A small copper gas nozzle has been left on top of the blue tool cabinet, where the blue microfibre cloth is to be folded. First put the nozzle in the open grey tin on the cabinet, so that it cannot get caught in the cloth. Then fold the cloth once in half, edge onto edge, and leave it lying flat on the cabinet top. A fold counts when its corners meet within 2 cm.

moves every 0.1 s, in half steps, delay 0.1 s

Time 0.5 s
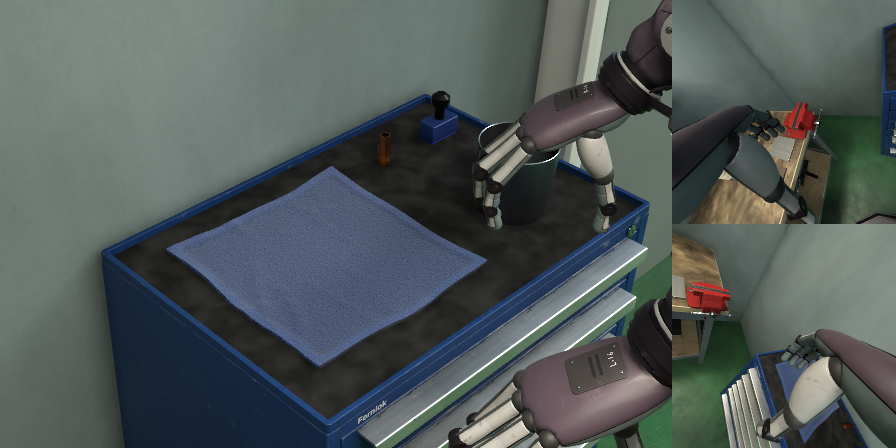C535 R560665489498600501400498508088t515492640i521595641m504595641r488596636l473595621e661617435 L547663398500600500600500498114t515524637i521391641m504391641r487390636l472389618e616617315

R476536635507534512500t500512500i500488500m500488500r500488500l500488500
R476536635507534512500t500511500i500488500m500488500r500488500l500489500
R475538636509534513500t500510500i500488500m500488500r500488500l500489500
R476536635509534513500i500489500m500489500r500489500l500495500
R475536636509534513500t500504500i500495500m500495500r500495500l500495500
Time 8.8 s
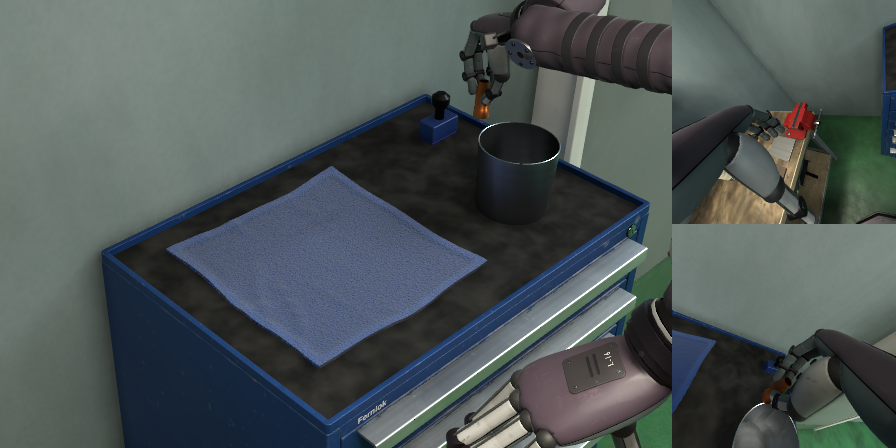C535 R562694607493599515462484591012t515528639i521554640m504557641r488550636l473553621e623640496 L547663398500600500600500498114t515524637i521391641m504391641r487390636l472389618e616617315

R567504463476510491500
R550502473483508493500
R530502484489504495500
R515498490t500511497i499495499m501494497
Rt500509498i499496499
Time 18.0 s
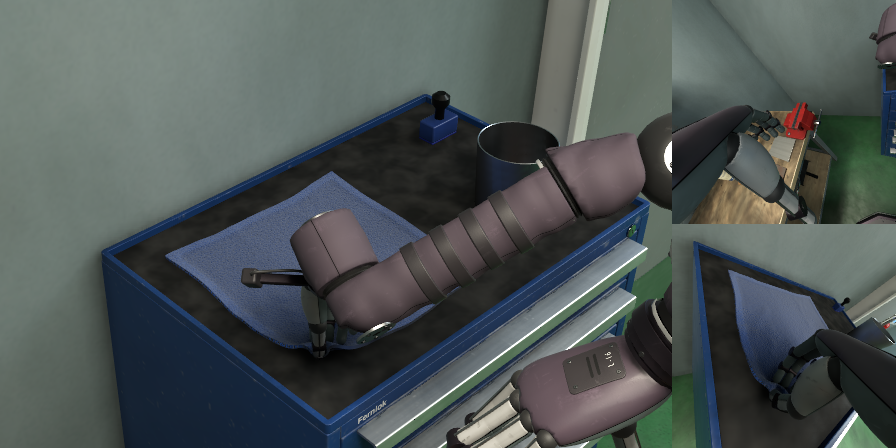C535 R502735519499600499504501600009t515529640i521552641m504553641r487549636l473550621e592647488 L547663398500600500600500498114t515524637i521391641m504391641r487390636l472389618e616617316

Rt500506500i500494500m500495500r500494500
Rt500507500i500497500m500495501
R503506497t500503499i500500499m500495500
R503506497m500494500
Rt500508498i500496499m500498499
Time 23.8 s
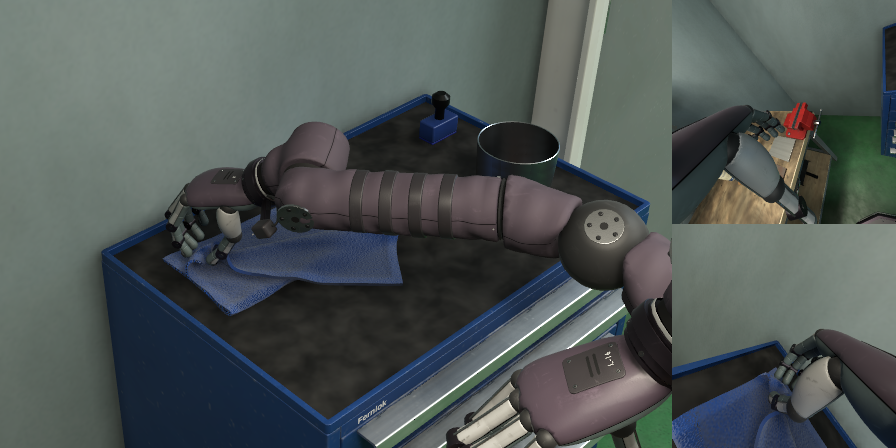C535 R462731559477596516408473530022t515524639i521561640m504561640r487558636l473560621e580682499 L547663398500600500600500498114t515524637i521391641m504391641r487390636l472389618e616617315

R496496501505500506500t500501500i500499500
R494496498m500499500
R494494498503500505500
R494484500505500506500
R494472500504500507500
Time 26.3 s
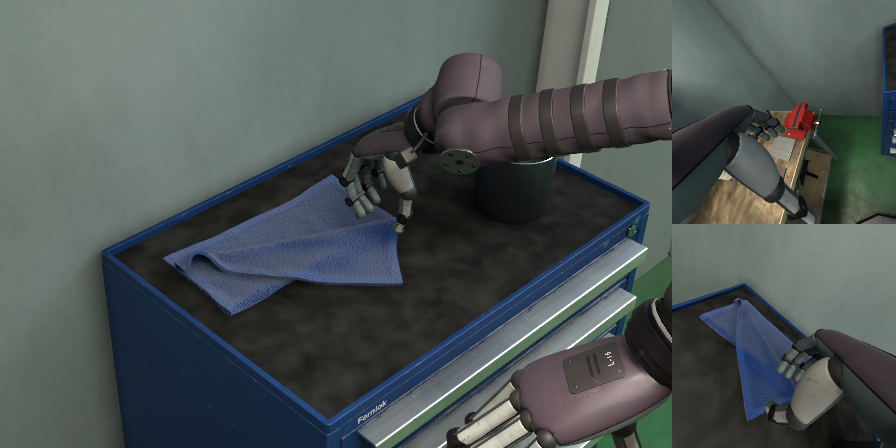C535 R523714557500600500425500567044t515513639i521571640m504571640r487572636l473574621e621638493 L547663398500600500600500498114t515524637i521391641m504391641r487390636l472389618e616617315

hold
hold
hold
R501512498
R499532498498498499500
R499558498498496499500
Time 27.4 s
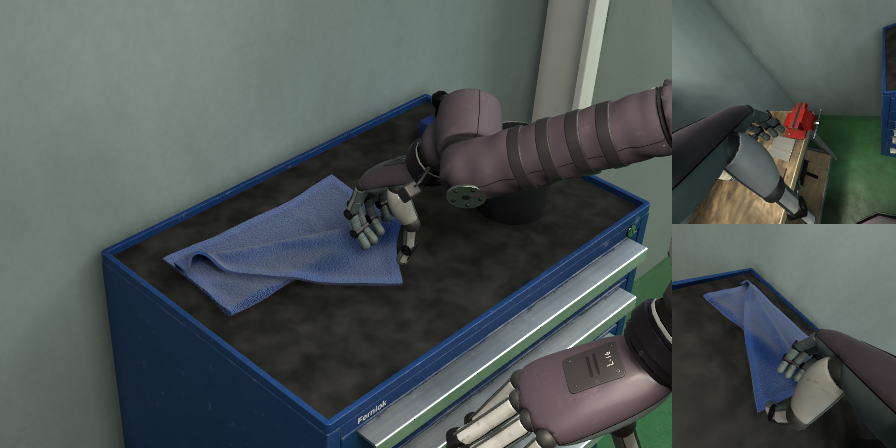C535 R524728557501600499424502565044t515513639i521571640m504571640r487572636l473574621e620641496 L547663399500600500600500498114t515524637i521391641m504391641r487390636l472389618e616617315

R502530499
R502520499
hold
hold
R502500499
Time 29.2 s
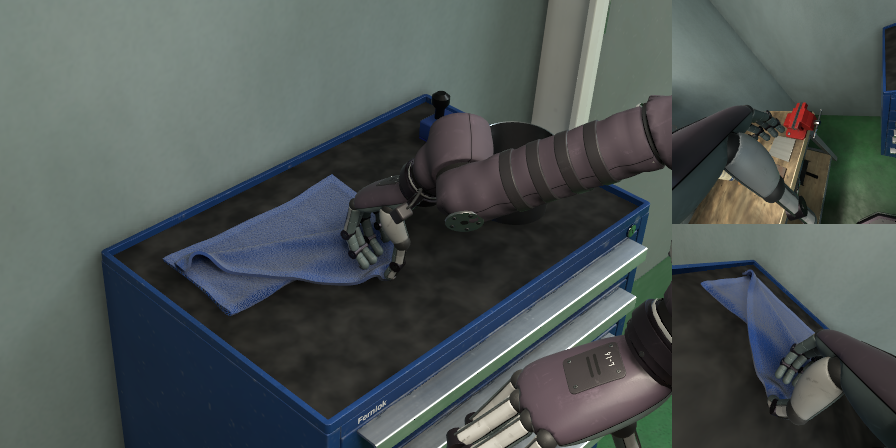C535 R522735559501600499424501565023t515521640i521560640m504559640r488561636l473561621e618645499 L547663398500600500600500498114t515524637i521391641m504391641r487390636l472389618e616617316

R494506505t500505500i500496501m500496501r500496500l500494500
R494504505t500505500i500497501m500496501r500496500l500494500
R494506505t500505500i500496501m500496501r500496500l500494500
R494506505t500505500i500496501m500496501r500496500l500494500
R496506505500500500500t500505500i500496501m500496501r500495500l500494500
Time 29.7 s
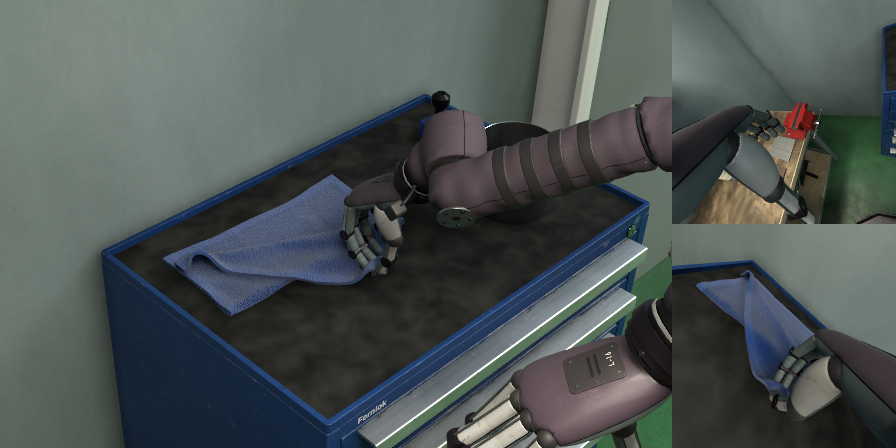C535 R520735560501600499424501565008t515528640i521551640m504551640r488555636l473551621e617647500 L547663398500600500600500498114t515524637i521391641m504391641r487390636l472389618e616617316

R497504503t500506500i501496500m500496500r500495500l500495499
Rt500507499i501495500m500495500r500495500
Rt500502499i500495500m500495500r500495500
Rt500505499i500497500m500498500r500494500
Rt501512497i499497498m500498498r500494500
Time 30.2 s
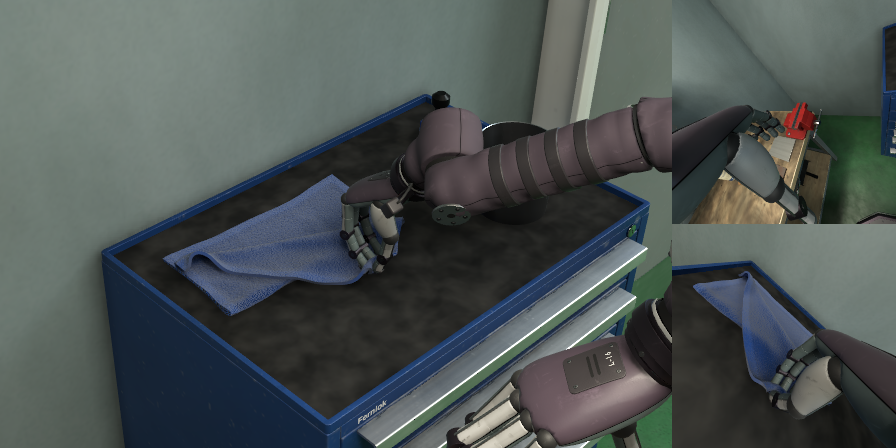C535 R519735561501600499424501565003t515527641i521545641m504545641r487547636l473545620e616648501 L547663398500600500600500498114t515524637i521391641m504391641r487390636l472389618e616617316

Rt501519496i499495497m500498498
Rt502523494i498492496m500496498
Rt502521494
R502504499
R499488504500502500500
R493466510500506500500
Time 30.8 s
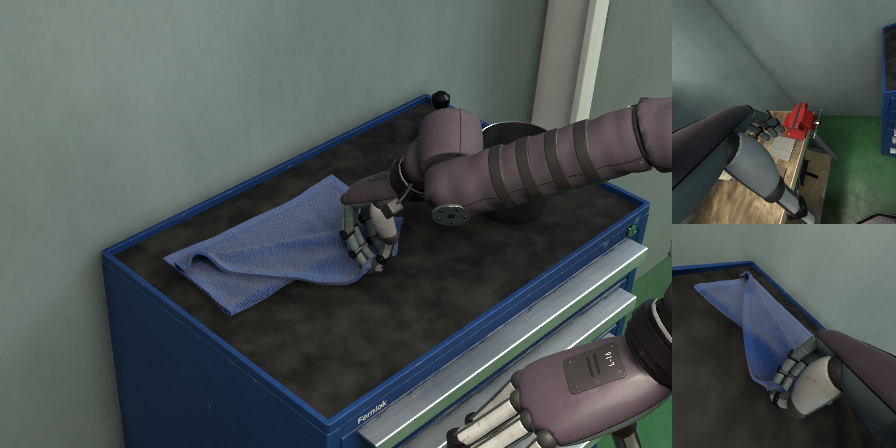C535 R519735561501600499424501565002t514529641i520547641m504546641r487542636l472545620e616648501 L547663398500600500600500498114t515524637i521391641m504391641r487390636l472389618e616617316

R484434520501510502500
R477408529501514502500m501494497
R476394539502520501500
R477396550500526500500
R477408564500530500500e450538508
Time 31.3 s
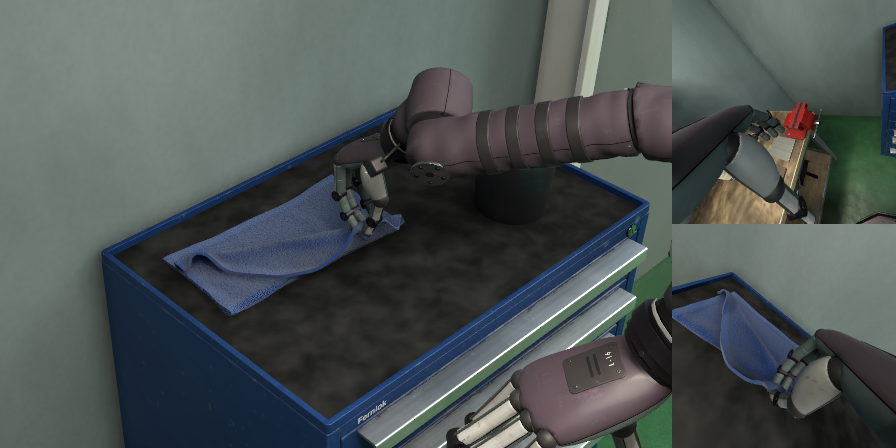C535 R515721567500600500430500572002t514530641i520547641m504547641r487542636l473545620e614648500 L547663398500600500600500498114t515524637i521391641m504391641r487390636l472389618e616617315

R479424579502534501500e436554513
R482450591505536504500e431568516
R485476596510538509500
R488502592516536515500
R487520588521534521500
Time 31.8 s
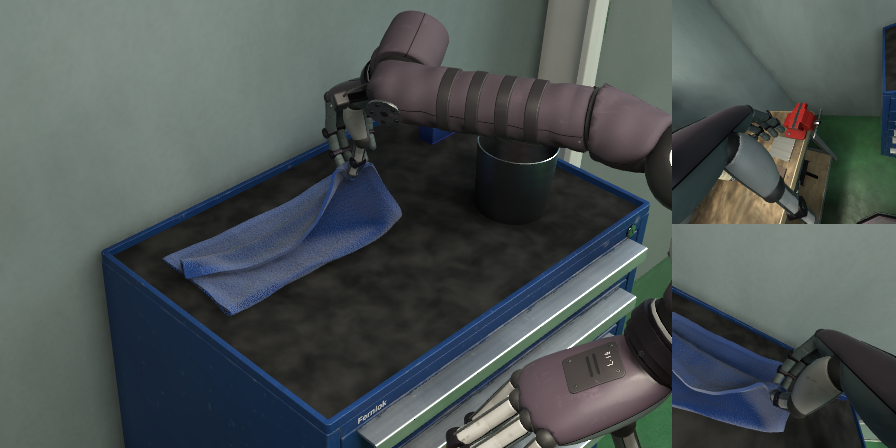C535 R511709584498600502450497587002t514530640i520547641m504547641r487542636l473545620e601658502 L547663399500600500600500498114t515524637i521391641m504391641r487390636l472389618e616617315

R489540580523534521500
R491556574522534523500t503520494
R492572562519532520500
R494582550514526517500
R496574534509516511500
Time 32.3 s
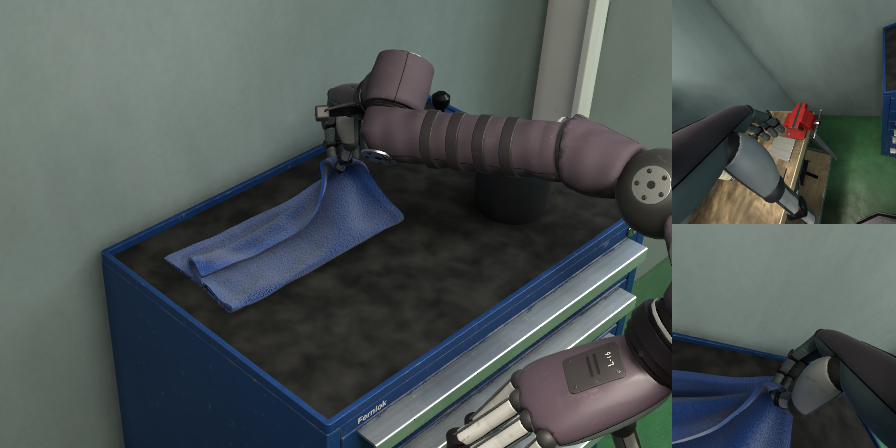C535 R508719601486597518474479594002t513530640i520547641m504547641r487542636l473545620e595667504 L547663398500600500600500498114t515524637i521391641m504391641r487390636l472389618e616617315

R500562521
R501542511
R503530505502502501500
hold
R502506499
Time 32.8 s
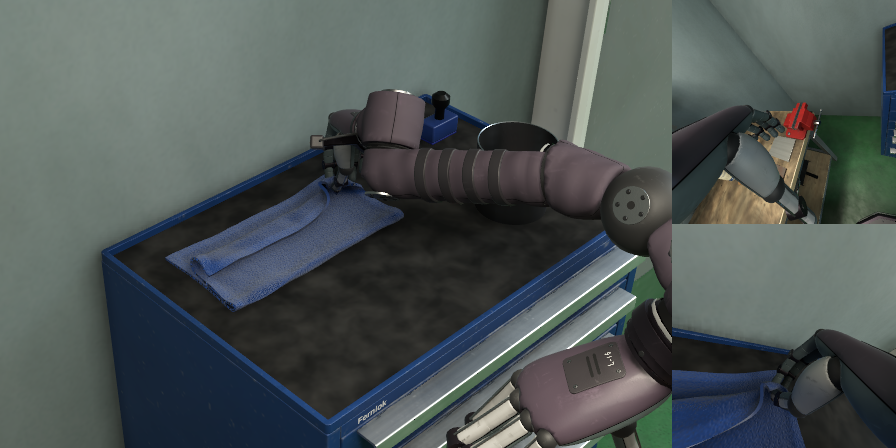C535 R507731606484596522480475595002t513530640i520547641m504547642r487542636l473545620e593675505 L547663398500600500600500498114t515524637i521391641m504391641r487390636l472389618e616617315

hold
hold
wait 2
R505498497497500497500t503517495i499492496m500495497r500502500l500502501
R506500495495500496500t503508497i500500498m500502498r499509501l500509501
Rt502497499i501510499m500510499r500514500l500512500
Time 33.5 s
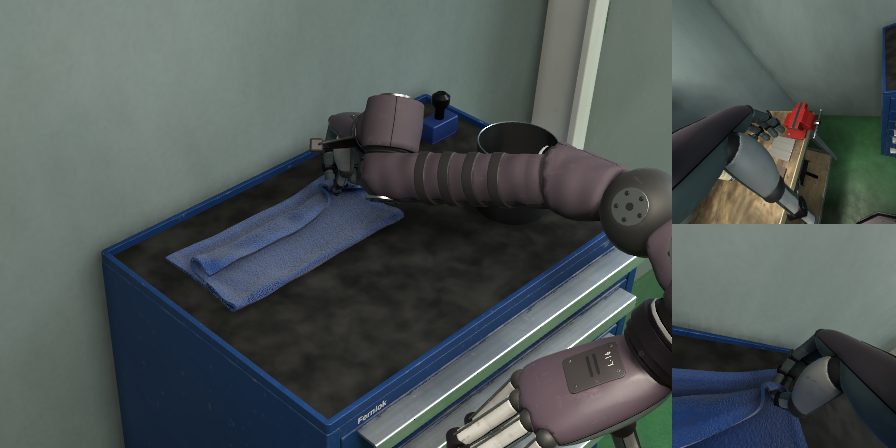C535 R508732606484596522480475595002t513530640i520547641m504548642r487542636l473545620e592675506 L547663398500600500600500498114t515524637i521391641m504391641r487390636l472389618e616617315

R502498499500500500500t502492499i500512499m500512499r500516500l500515500
R501496504503500503500t501491500i500511500m500510500
R499492510505500504500i500505500m500504500l500506500
R496492515509500507500t500499500
R493492519512500508500
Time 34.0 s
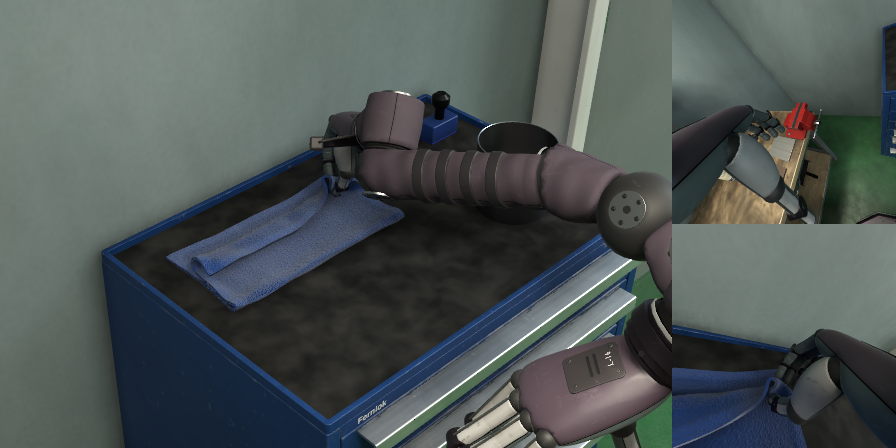C535 R508732607484596521480476595023t515523639i521561640m504561640r487561636l472563621e592676506 L547663398500600500600500498114t515524637i521391641m504391641r487390636l472389618e616617315

R490492522516498509500
R491494524518494509500e505518510
R495494532522490510500
R502496542524490511500
R506496550528490512500
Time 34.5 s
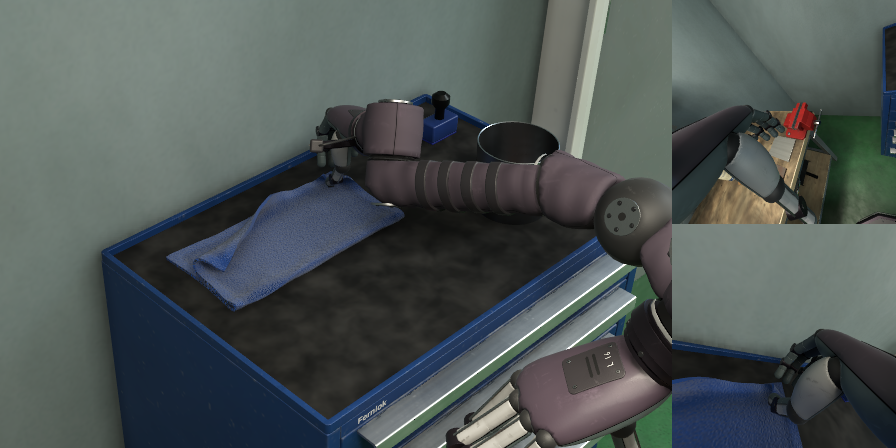C535 R505730612478593531479465591022t515523639i521561640m504561640r487561636l472564621e592679507 L547663398500600500600500498114t515524637i521391641m504391641r487390636l472389618e616617315

R508498550528490512500
R509500542528490510500
R506504531524490509500
R505510518517492507500
R502512507
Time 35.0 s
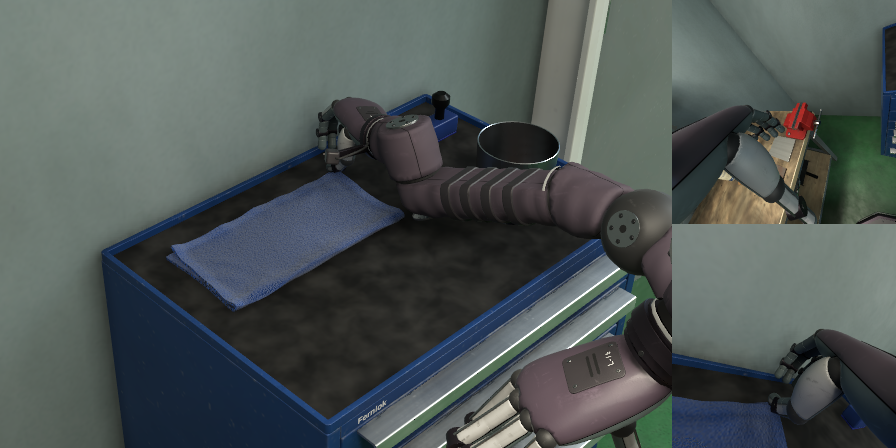C535 R506730623470583546476447581022t515523639i521561640m504561640r487561636l472564621e596686510 L547663399500600500600500498114t515524637i521391641m504391641r487390636l472389618e616617315

R502514501
R501510498
R503508497
hold
Rt500499501
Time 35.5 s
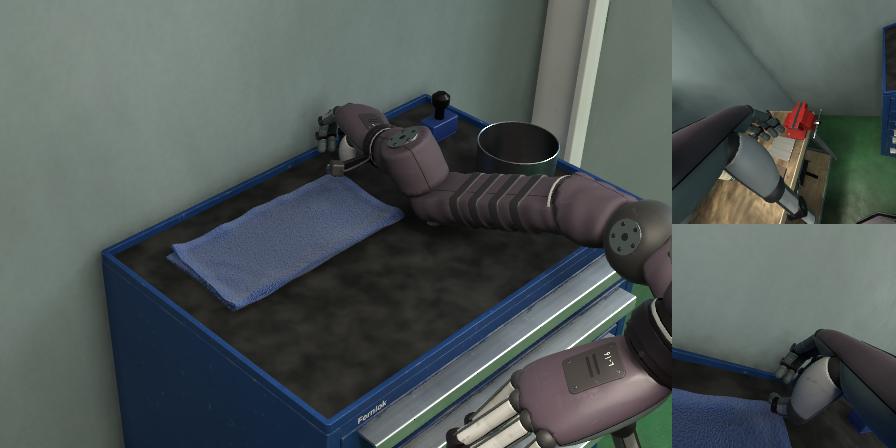C535 R505733624467581548476443579022t515524639i521561640m504561640r487561636l472564621e597690512 L547663398500600500600500498114t515524637i521391641m504391641r487390636l472389618e616617315

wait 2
Rt500497501
R502490499t500502500i500496500m500496500r500496500l500496500
R503474497
R498458487499494496500t499500500i500501500m500501500r500495500l500495500
R488448469497486489500t500505499i500499500m500500499r500496500l500496500
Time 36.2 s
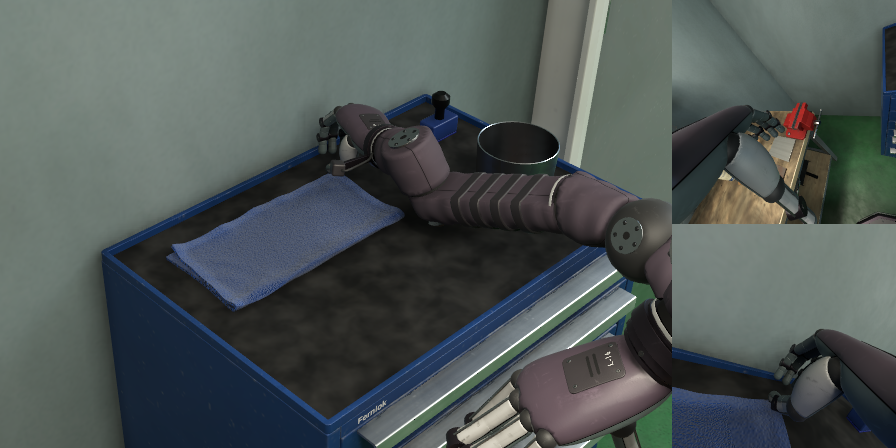C535 R506732624467581548476443579016t515526640i521558640m504558640r487558636l472560621e597689512 L547663399500600500600500498114t515524637i521391641m504391641r487390636l472389618e616617315

R476452452495476482500t500499500i500501500m499500500r500499500l500499500
R467464441492470477500t500505499i500497499m500497500r500498500l500498500
R464474438493468475500t501509497i499494498m500496499e470446468
R463480439494470477500t501514496i499492497m501496498r500502500l500502500e467460470
R463484441495470480500t500495502i500501502m500500501e477478479
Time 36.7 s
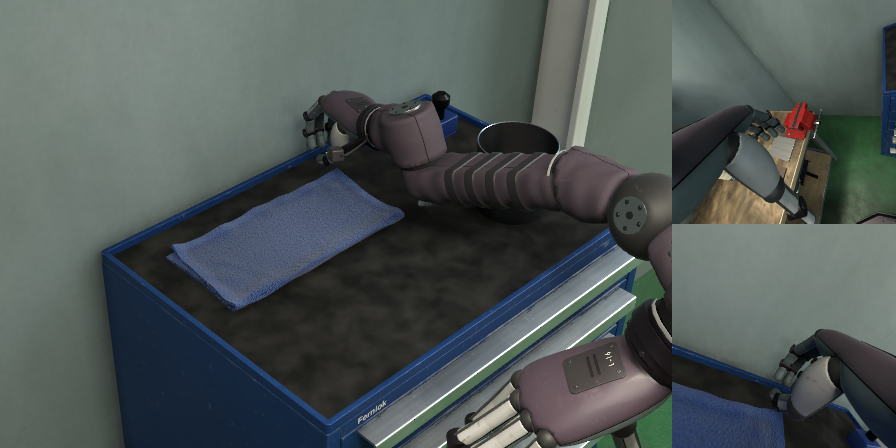C535 R501725615470587540457450576009t515532638i521556639m504556640r487554636l472556621e595677508 L547663398500600500600500498114t515524637i521391641m504391641r487390636l472389618e616617315

R451492432498470485500t499490503l500503500e485488487
R434498419501468488500i501504502e488492490
R420502408507466491500
R411502404508466494500
R411504404509466496500
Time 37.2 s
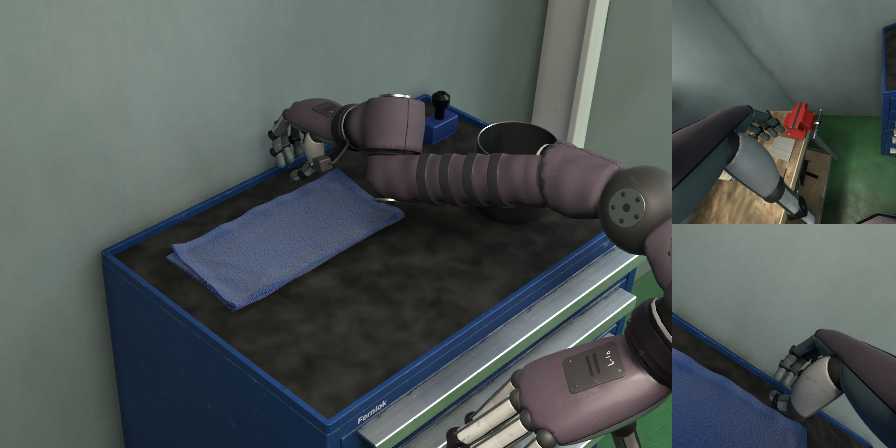C535 R489724601472590533437457564014t515528639i521556641m504556641r487557636l472560621e591673504 L547663399500600500600500498114t515524637i521391641m504391641r487390636l472389618e616617315

R412504402509466496500
R413506404509464496500
R413504404509464496500
R419502412507468498500
R430502424505472497500
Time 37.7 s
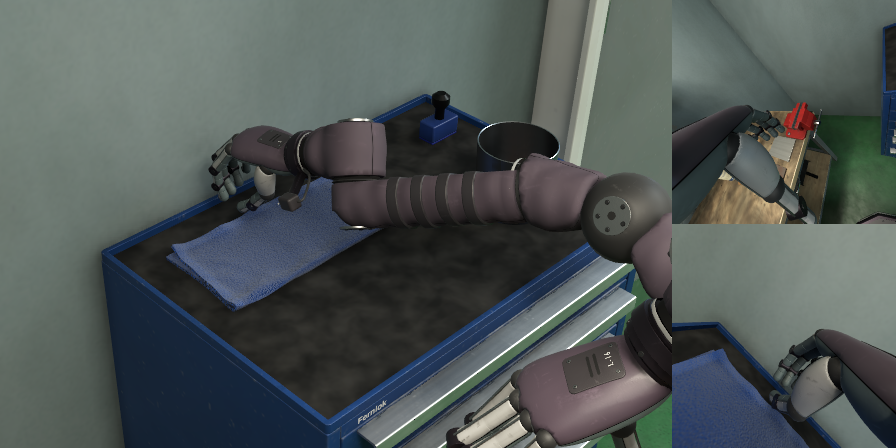C535 R470725582466589531422455543014t515527639i521556641m504556641r487557636l472560621e585674500 L547663398500600500600500498114t515524637i521391641m504391641r487390636l472389618e616617315

R448502441505480497500
R465500457504484499500
R479498473
hold
R498498493500498500500
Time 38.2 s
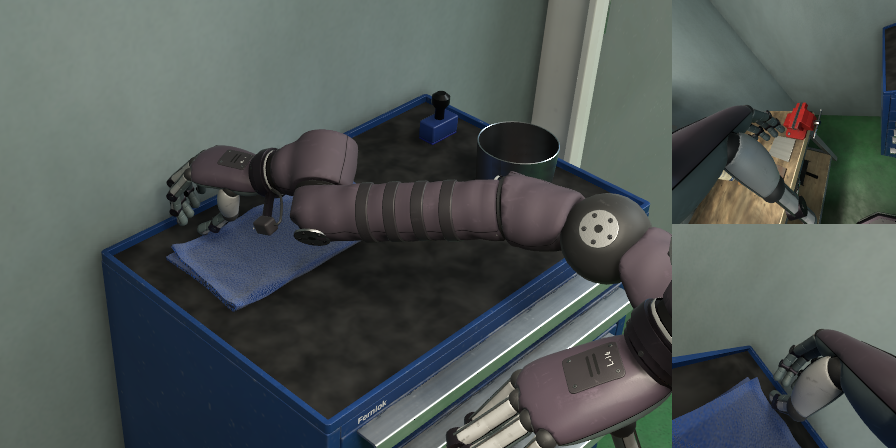C535 R458726570463588529416455529014t515527639i521556641m504556641r487557636l472560621e581679499 L547663399500600500600500498114t515524637i521391641m504391641r487390636l472389618e616617315

hold
hold
hold
hold
R491500493503500505500
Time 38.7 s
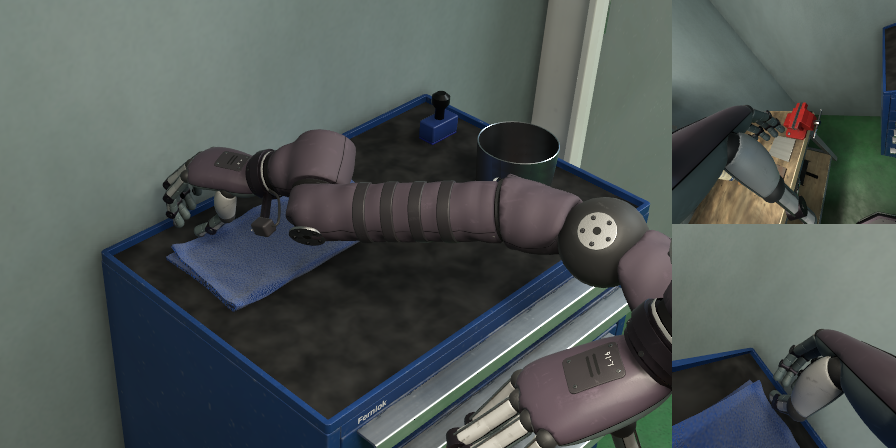C535 R458726569463588529415455529014t515527639i521556641m504556641r487557636l472560621e580680499 L547663398500600500600500498114t515524637i521391641m504391641r487390636l472389618e616617315

R479508486504500509500
R473524480504498509500e458496459
R474518482505498510500
R479506492507500512500
R482494497509502513500
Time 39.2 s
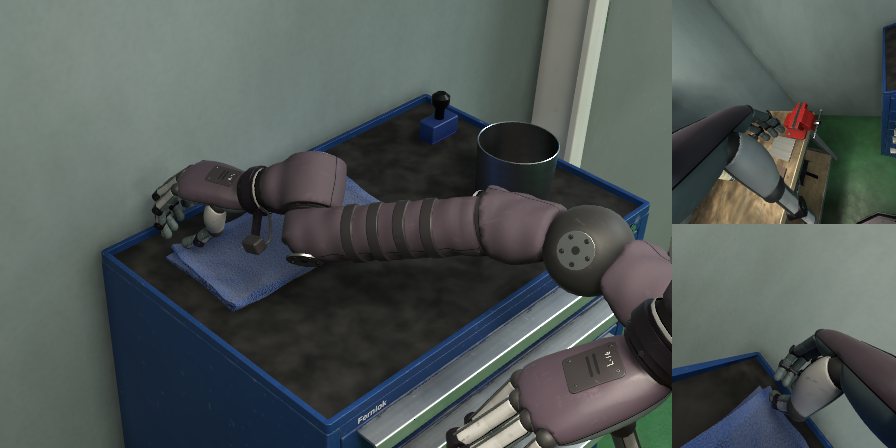C535 R453730567458586530418450527014t515527639i521556641m504556641r487557636l472560621e575680494 L547663398500600500600500498114t515524637i521391641m504391641r487390636l472389618e616617315

R484500497511502513500
R482510497511500513500
R484518497512500516500
R488520499
R494518498506500508500
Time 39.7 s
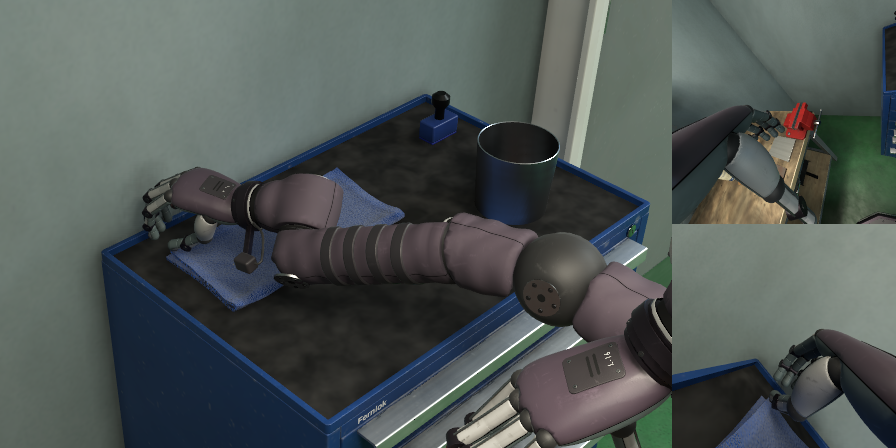C535 R449731567450579536423440524014t515527639i521556641m504556641r487557636l472560621e566682485 L547663399500600500600500498114t515524637i521391641m504391641r487390636l472389618e616617315

R498512499
hold
hold
R503504497
hold
hold
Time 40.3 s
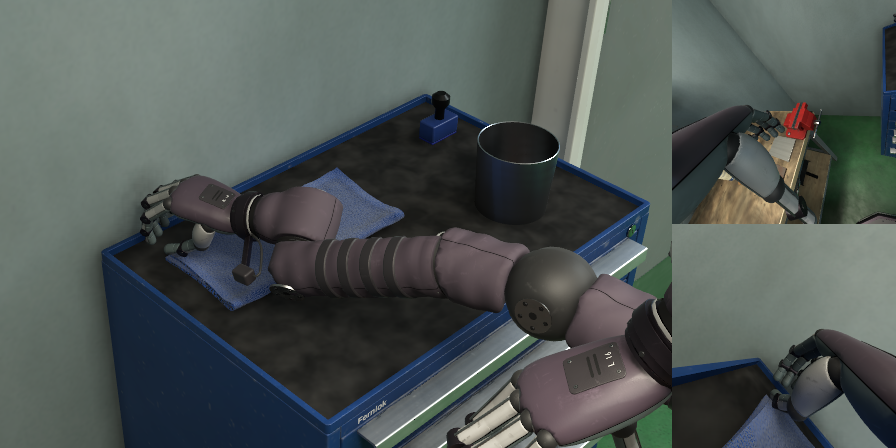C535 R448733567448577537425438522013t515529639i521556641m504556641r487557636l472560621e564686483 L547663398500600500600500498114t515524637i521391641m504391641r487390636l472389618e616617315

Rt501497501
hold
R503490497
R505474497500502500500t501496501
R516458503494508498500
R532450511487516494500
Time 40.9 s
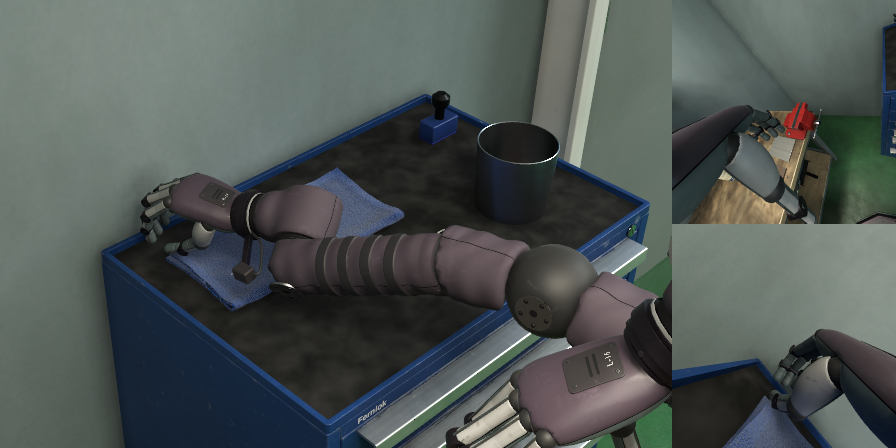C535 R448732567448577537425438523015t515527640i521556641m504556641r487557636l472560621e564685483 L547663399500600500600500498114t515524637i521391641m504391641r487390636l472389618e616617315

R548454522477524491500t500501500
R557466527472530488500
R558474531470532487500
R559480534471532485500
R568484547476534491500
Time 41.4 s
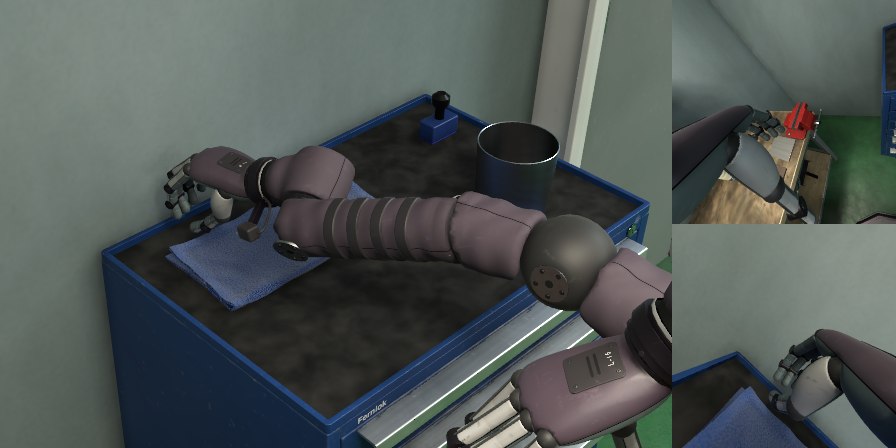C535 R458725572460586532427449546014t516527640i521556641m504556641r487557636l472560621e567675482 L547663398500600500600500498114t515524637i521391641m504391641r487390636l472389618e616617315

R578490560481536494500
R589496575485536500500
R595500583491536504500
R597502588492536506500
R597502588494536507500
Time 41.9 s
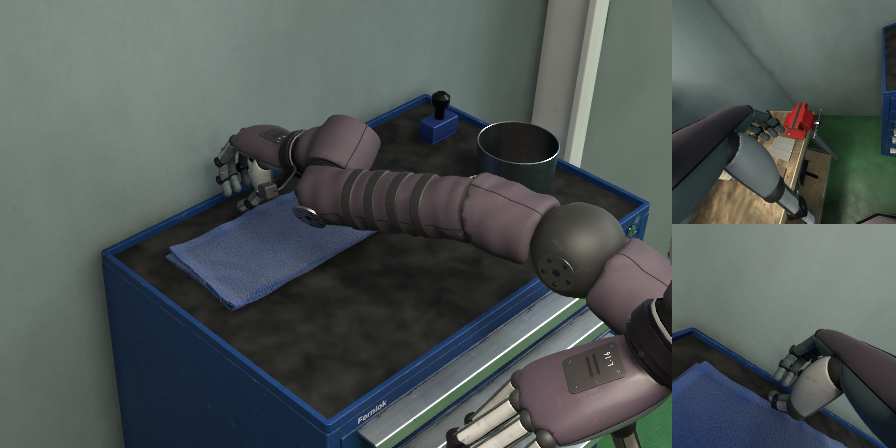C535 R475724586469591529441458568014t516527640i521556641m504556641r487557636l472560621e570673485 L547663399500600500600500498114t515524637i521391641m504391641r487390636l472389618e616617315

R597502588494536507500
R597502590496536507500
R589502582496534505500
R579502573496530505500
R561500555497524503500
